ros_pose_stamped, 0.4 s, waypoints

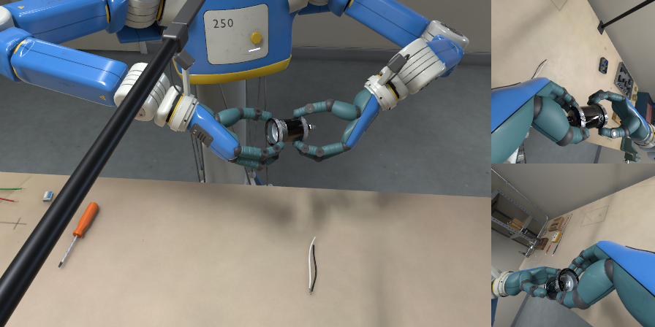R 531 -48 268, -15 96 -21, 90 5 -43, 43, tips 16 18 124, 21 76 125, 4 75 125. L 527 10 257, -34 -94 -8, -57 14 81, 38, tips 16 -19 124, 21 -71 125, 4 -73 125. Base. Camera 1058 -235 742, -69 19 -70, 27 96 0
right_pose: {position: {x: 0.5315, y: -0.0476, z: 0.2676}, orientation: {x: -0.625, y: -0.465, z: -0.290, w: 0.556}}
right_gripper: {position: 0.0428}
right_thumb: {thumb_x: 0.0157, thumb_y: 0.0178, thumb_z: 0.1244}
right_index: {index_x: 0.0211, index_y: 0.0758, index_z: 0.1254}
right_middle: {middle_x: 0.0040, middle_y: 0.0753, middle_z: 0.1251}
left_pose: {position: {x: 0.5271, y: 0.0102, z: 0.2572}, orientation: {x: 0.648, y: -0.344, z: 0.093, w: 0.673}}
left_gripper: {position: 0.0381}
left_thumb: {thumb_x: 0.0157, thumb_y: -0.0191, thumb_z: 0.1241}
left_index: {index_x: 0.0213, index_y: -0.0714, index_z: 0.1252}
left_middle: {middle_x: 0.0044, middle_y: -0.0730, middle_z: 0.1251}
base: {forward: 0.0000, left: 0.0000, turn_left: 0.000}

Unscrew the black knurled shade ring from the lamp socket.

right_pose: {position: {x: 0.5323, y: -0.0467, z: 0.2670}, orientation: {x: -0.424, y: -0.648, z: -0.468, w: 0.426}}
right_gripper: {position: 0.0280}
right_thumb: {thumb_x: 0.0168, thumb_y: 0.0321, thumb_z: 0.1224}
right_index: {index_x: 0.0204, index_y: 0.0654, index_z: 0.1238}
right_middle: {middle_x: 0.0040, middle_y: 0.0688, middle_z: 0.1241}
left_pose: {position: {x: 0.5280, y: 0.0094, z: 0.2557}, orientation: {x: 0.626, y: -0.250, z: -0.027, w: 0.738}}
left_gripper: {position: 0.0235}
left_thumb: {thumb_x: 0.0171, thumb_y: -0.0482, thumb_z: 0.1161}
left_index: {index_x: 0.0199, index_y: -0.0545, index_z: 0.1201}
left_middle: {middle_x: 0.0054, middle_y: -0.0612, middle_z: 0.1219}
base: {forward: 0.0000, left: -0.0002, turn_left: 0.000}
